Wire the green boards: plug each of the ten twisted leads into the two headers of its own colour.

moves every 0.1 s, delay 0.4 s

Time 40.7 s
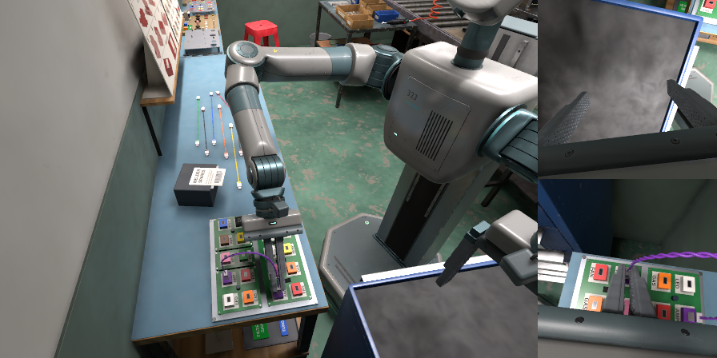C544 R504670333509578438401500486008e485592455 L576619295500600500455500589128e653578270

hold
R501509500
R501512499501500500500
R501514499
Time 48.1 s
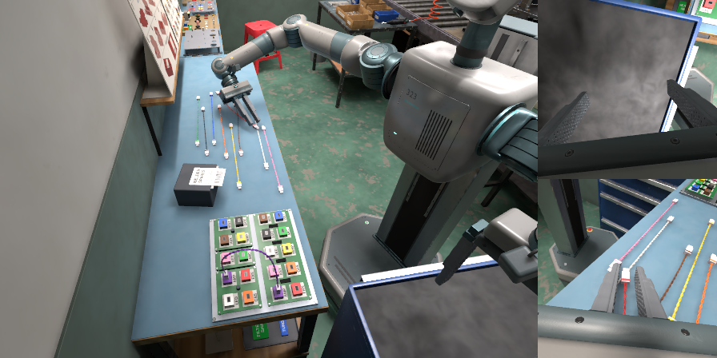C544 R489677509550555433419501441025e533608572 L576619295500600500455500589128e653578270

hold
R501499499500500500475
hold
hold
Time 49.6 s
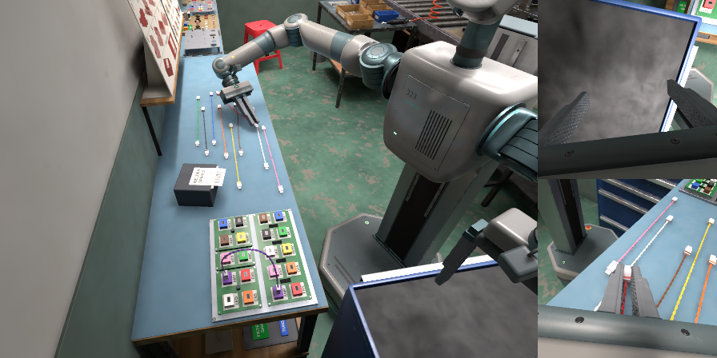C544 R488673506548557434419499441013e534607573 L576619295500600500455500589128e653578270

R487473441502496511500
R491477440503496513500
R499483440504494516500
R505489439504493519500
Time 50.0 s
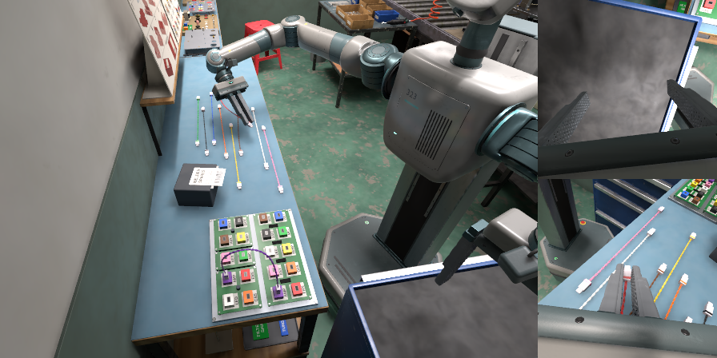C544 R482663490545563437422494438013e528608569 L576619295500600500455500589128e653577270

R509492439504493521500e478497481
R511494439505493522500
R512494440505492522500
R513495440505492523500
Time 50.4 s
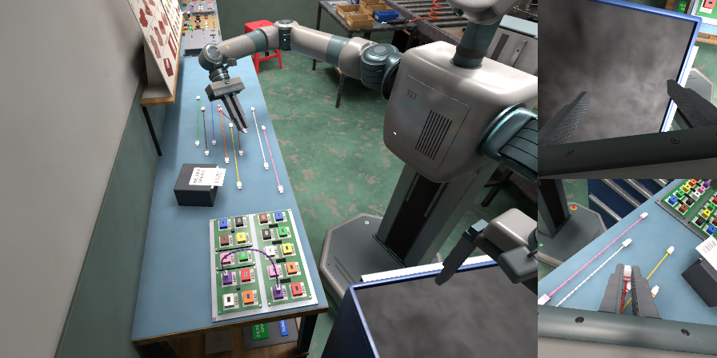C544 R480657469537574444428484432013e520609563 L576619295500600500455500589128e653577270

R513494439505492523500
R513494439505492522500
R512494439505492522500e462493447
R512495440506492522500
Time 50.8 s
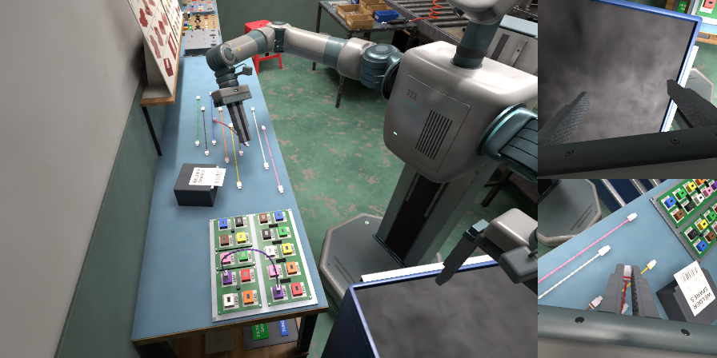C544 R483655448522585452441472424013e511608554 L576619295500600500455500589128e653577270

R513495440506492523500
R513494440505492523500
R513494439505492522500
R512494440505492522500e474487418
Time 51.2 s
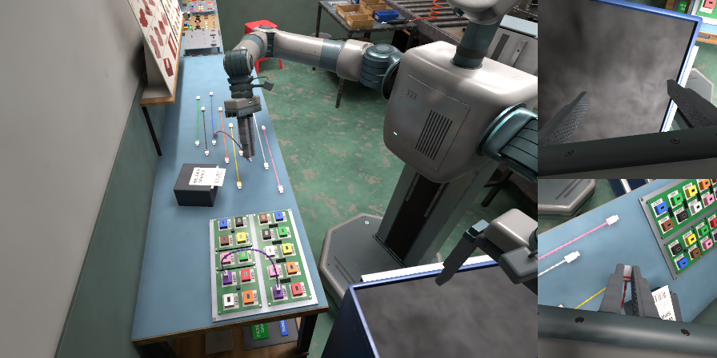C544 R487654427503592460457465417013e498607537 L576619295500600500455500589128e653577270

R512495440506492522500e479484413
R513495440506491523500e485483412
R513494440505491523500e493482409
R513495440505492523500e499486409
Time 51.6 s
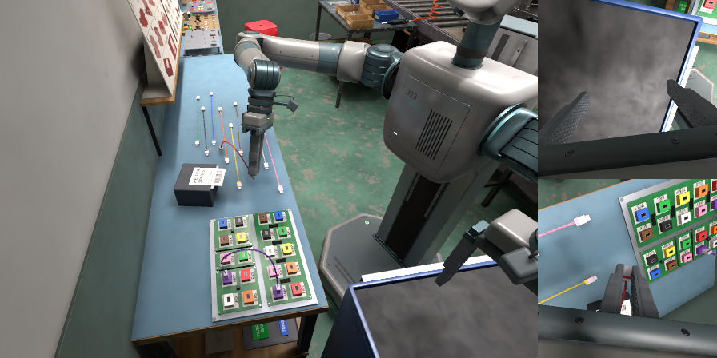C544 R490652406482592466475462411013e486603512 L576619295500600500455500589128e653577270

R512495440505492523500e505485412
R512495441505492522500e511486415
R510497442505492521500e516489420
R507502444505493519500
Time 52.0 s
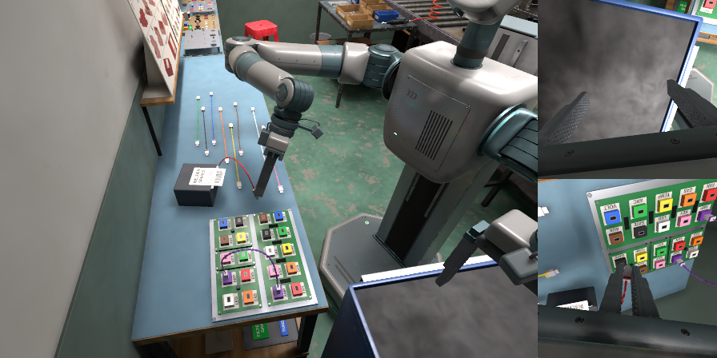C544 R494651386461587470494465407013e482597481 L576619295500600500455500589128e653578270

R500513447505495515500
R492523451505497511500
R484531459507498508500
R479534466510500507500
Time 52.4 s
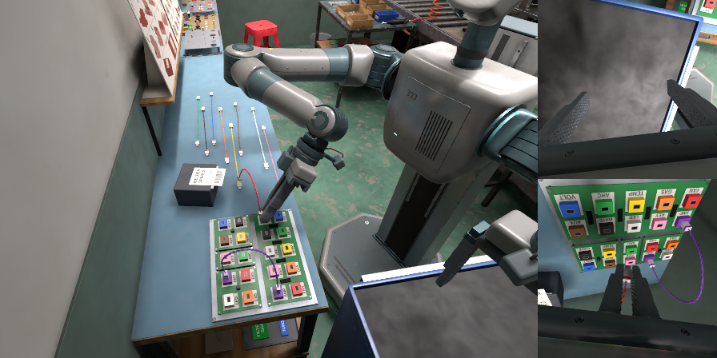C544 R497650365444578472510472404013e486593453 L576619295500600500455500589128e653578270

R478532475510500506500
R481529482509501505500
R485522491
R490515497
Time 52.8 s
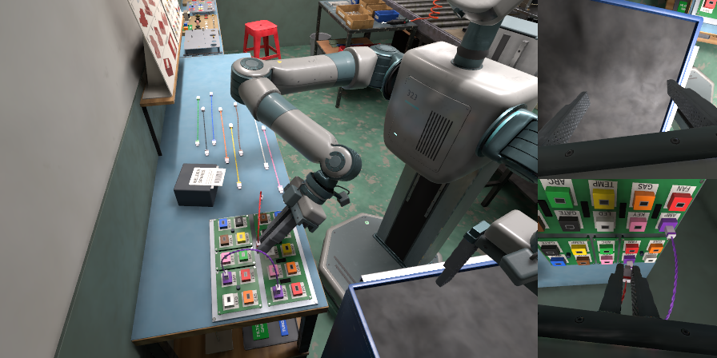C544 R492659349435573477515483403013e491596436 L576619295500600500455500589128e653577270

R495508500
hold
hold
hold
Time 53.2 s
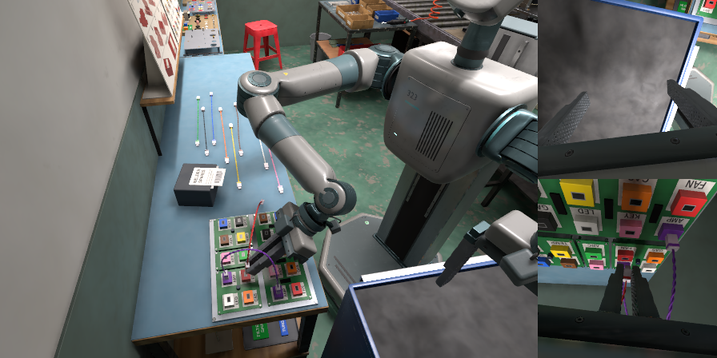C544 R487668344432572484515491401013e494600429 L576619295500600500455500589128e653577270

R500499502
hold
R500499503
R500499504
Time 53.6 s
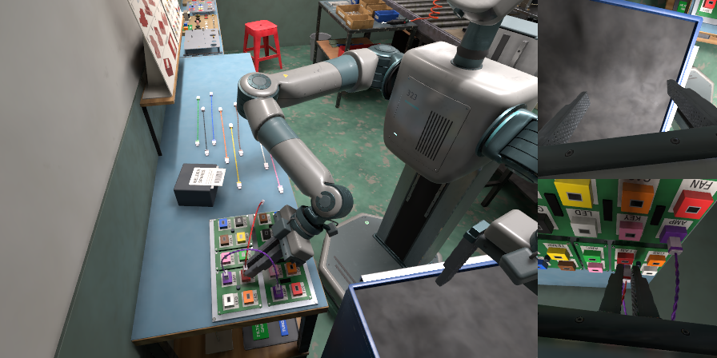C544 R486669344432572483515491401013e494601429 L576619295500600500455500589128e653577270

hold
hold
hold
R500499501
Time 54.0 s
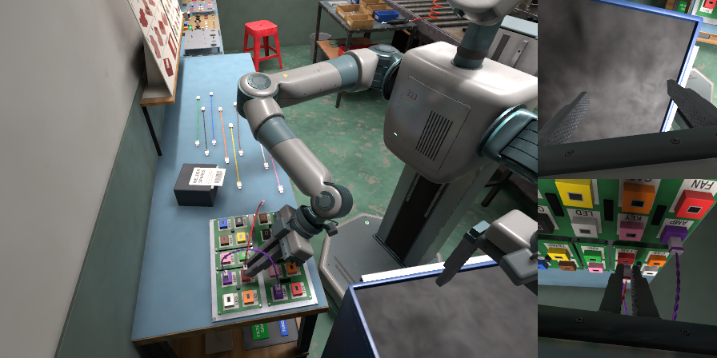C544 R486669345432572483515491401013e494601430 L576619295500600500455500589128e653577270

R500501500
R500503500500499500500
R500505500
R500505501500499499500
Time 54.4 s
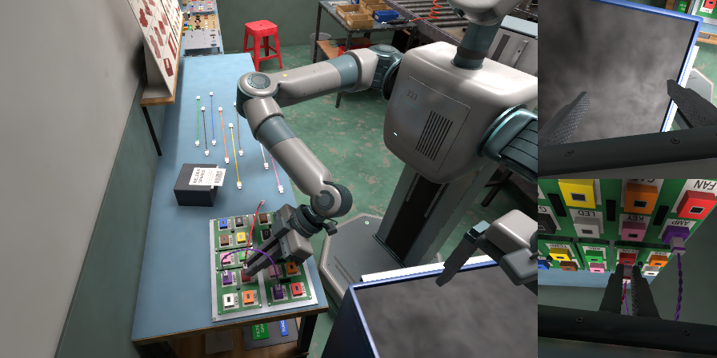C544 R486669345432572484515491401013e494601430 L576619295500600500455500589128e653577270

R501504504500500499500
R502503506
R502503507503500495500
R501502505507500490500
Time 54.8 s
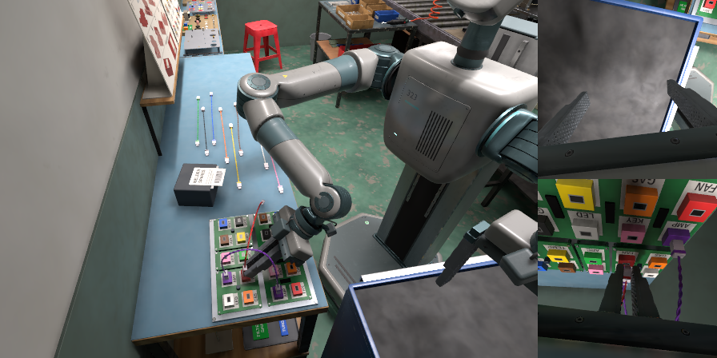C544 R486671345433572483516491402013e494602430 L576619295500600500455500589128e653577270

R500502503510501487500
R499503502510501487500
R499505501507500491500
R498507501504500494500
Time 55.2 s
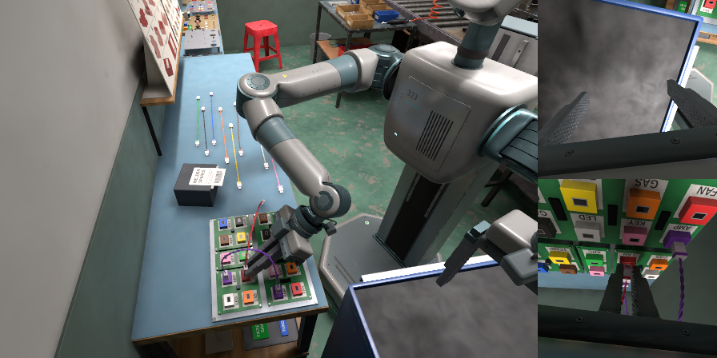C544 R486671346436575484516493401013e493601431 L576619295500600500455500589128e653577270

R498507501
R498508500
hold
hold
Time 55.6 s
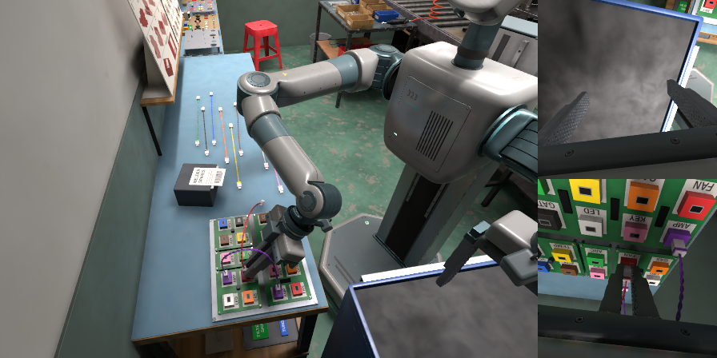C544 R486671345445583491515499401013e494600430 L576619295500600500455500589128e653577270

hold
hold
hold
R498510501
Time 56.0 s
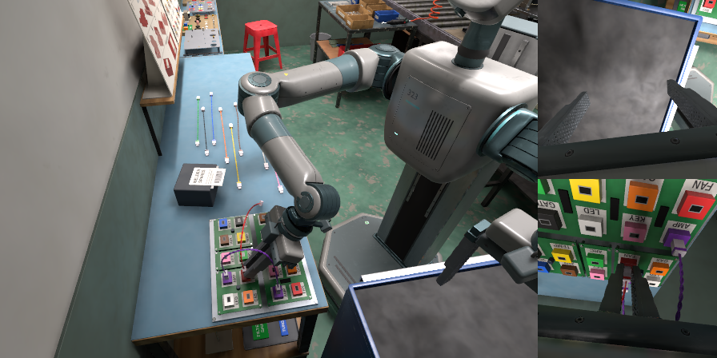C544 R486671345445583492514500401013e494601429 L576619295500600500455500589128e652577270

R498514501
R497515501
hold
R498508501
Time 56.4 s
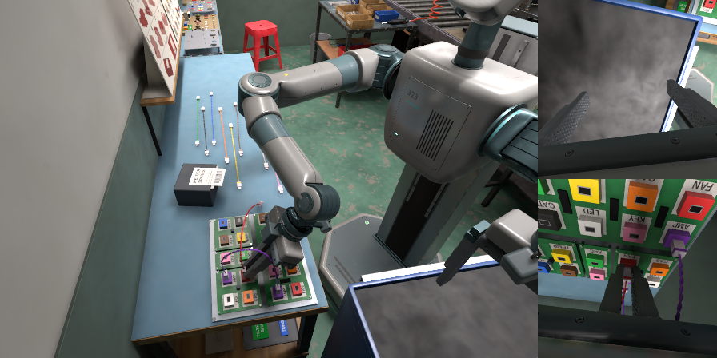C544 R486672345445583492514500401013e494601429 L576619295500600500455500589128e652577270

R499504501
R500501501501499499500
R500498501
R500498501500500500500
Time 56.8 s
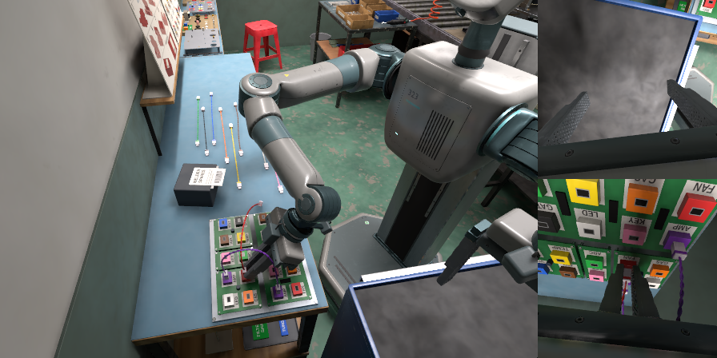C544 R486672345444583492514500401013e494602429 L576619295500600500455500589128e652577270

hold
hold
hold
hold
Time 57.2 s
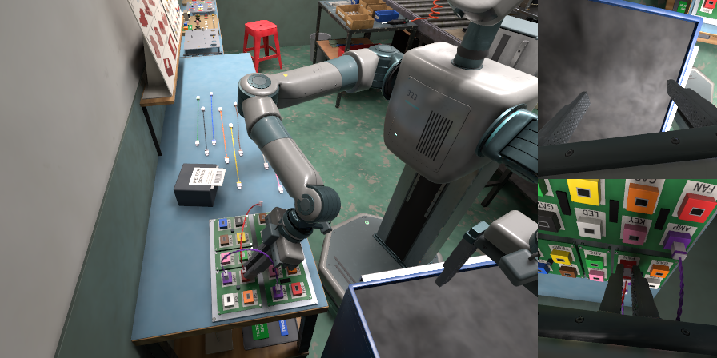C544 R486672345445583492514500401013e494601429 L576619295500600500455500589128e652577270

R500498501500500500511
hold
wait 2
R502497502
R504493502
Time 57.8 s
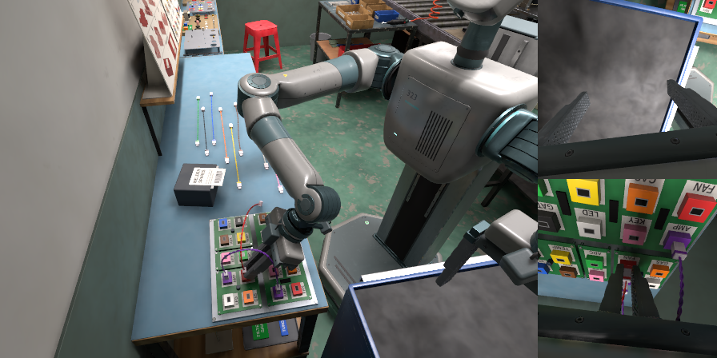C544 R486672345445583492514500401024e494601429 L576619295500600500455500589128e653577270

R509485503
R516475504
R524465505
R530455506
R533451508
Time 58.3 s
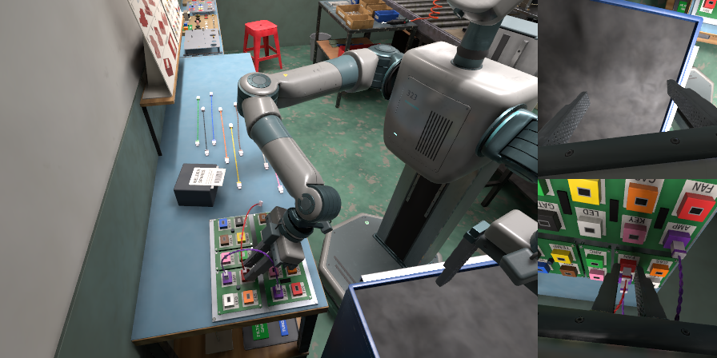C544 R486671345445583492514500401024e494600429 L576619295500600500455500589128e653577270

R533452511499502500500e509463496
R529462518498505499503e507463501
R522475528497510498500e505462507
R514489536495515498500e500471513
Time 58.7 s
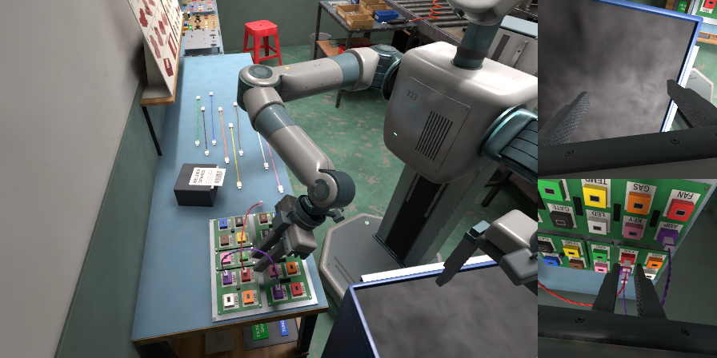C544 R494659346445583492514500401024e496591428 L576619295500600500455500589128e653577270

R508499541494519497500e496481517
R504505539493522497500e496483517
R501507534492523496500e496488515
R500506529492523496500
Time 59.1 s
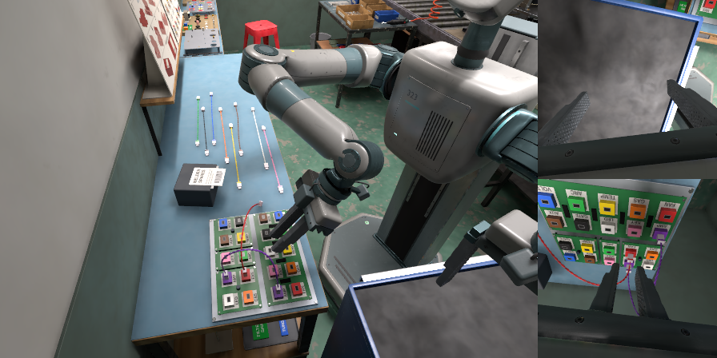C544 R504647352445583494507497400027e498578430 L576619295500600500455500589128e653577270

R498505525492523496500
R498505524492523497500
R498506523492523497500
R498505523492523497500
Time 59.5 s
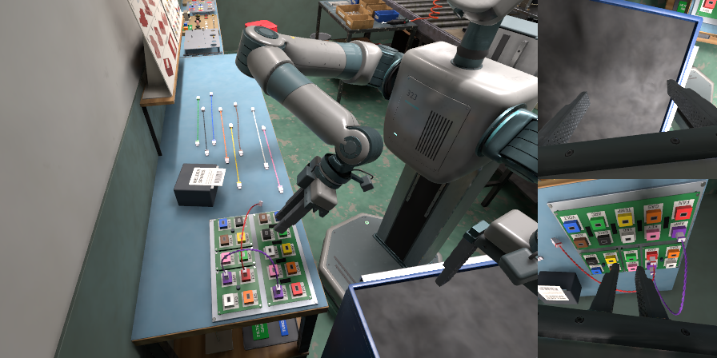C544 R505649365447585499482488402027e496574436 L576619295500600500455500589128e653577270

R499505523492523497500e495497513
R498505523492523497500e497491514
R498505523492523497500e497492515
R498505522492523496500e494499517
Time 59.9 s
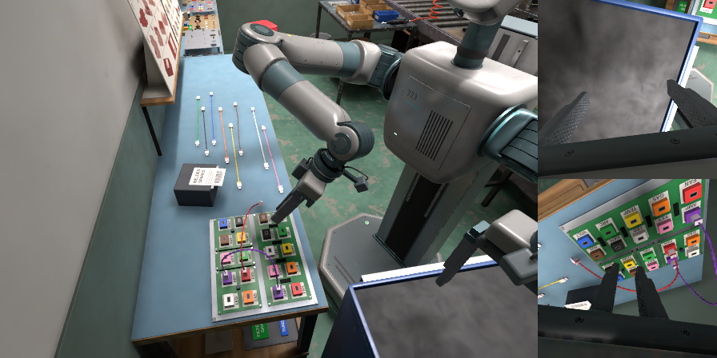C544 R505651372451587505456480412027e493576440 L576619295500600500455500589128e653577270

R498505523492523496500
R497505523492522496500
R496506523492522497500
R496506522492523497500
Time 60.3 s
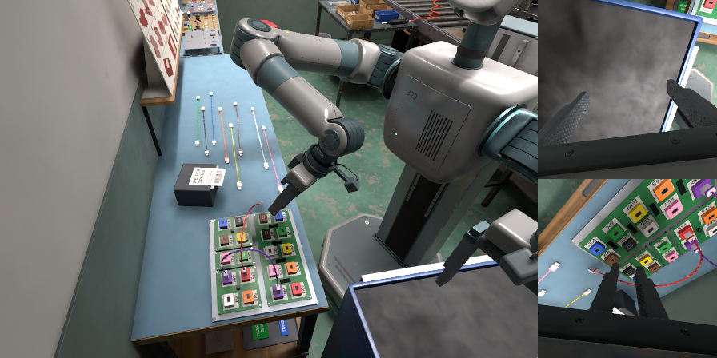C544 R504653380455589509434474430027e492573446 L576619295500600500455500589128e653578270

R496506522492523497500
R495506522492523497500
R495506522492523497500
R495506522492523497500
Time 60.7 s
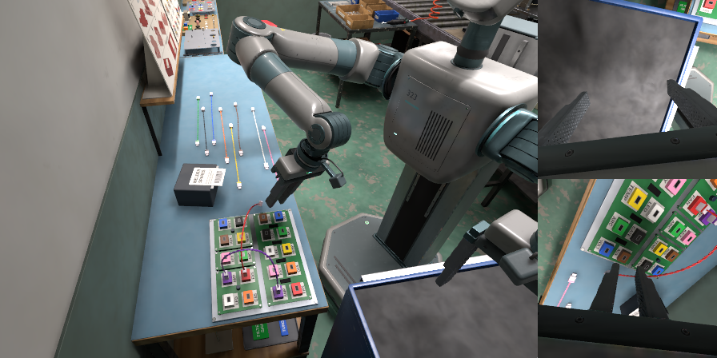C544 R503655387462592512417472452027e489576454 L576619295500600500455500589128e653577270

R495506522492523497500
R495506522492522497500
R495506522492522497500
R495507522492522496500
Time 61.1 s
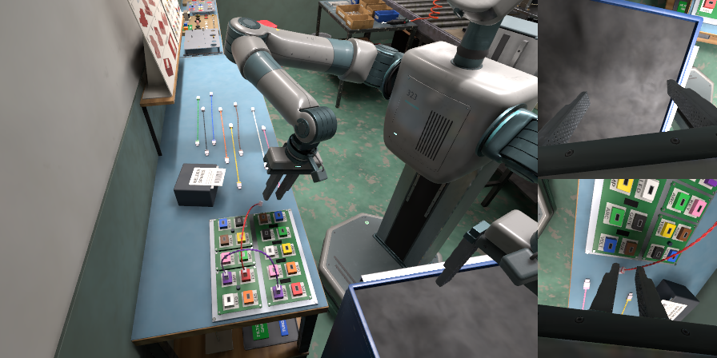C544 R501657394468594512406471480027e486579463 L576619295500600500455500589128e653577270

R495507522492523496500
R495510521493521497500e496510530
R496514518494517498500e497510525
R497517513496512499500
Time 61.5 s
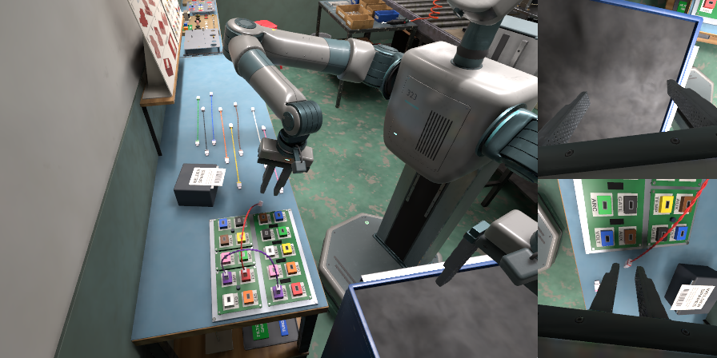C544 R500659401475596511404474508027e484582473 L576619295500600500455500589128e653578270

R498517508
R498513504499503500500
hold
R500502501
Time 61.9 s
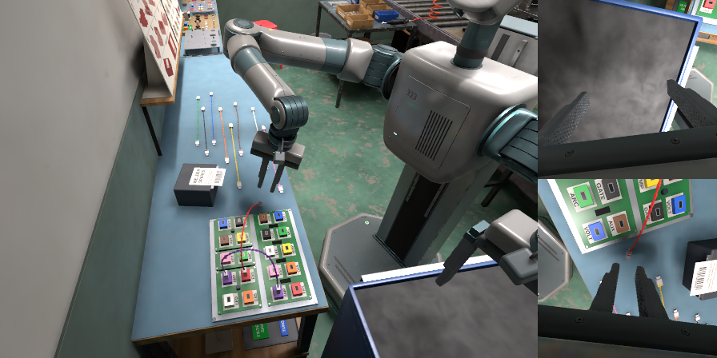C544 R498663408480598508408479532027e483585482 L576619295500600500455500589128e653578270

hold
hold
hold
hold
